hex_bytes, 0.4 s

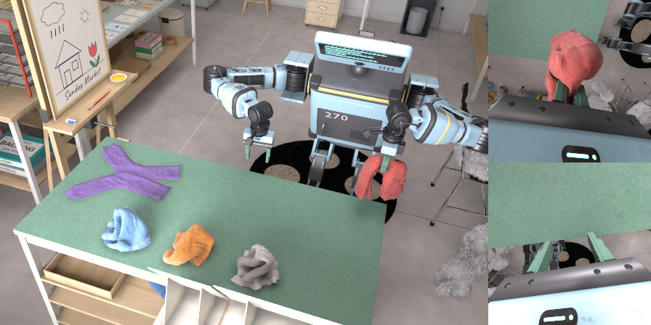R 93 1089 1392, 1 100 1, -97 1 23, 67. L 515 972 1206, 0 100 -1, 38 1 92, 10. Base. Camera 2019, 2 63 78, 100 -4 0

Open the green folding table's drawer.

80080080080080080064F800800800800800800F3421284E805
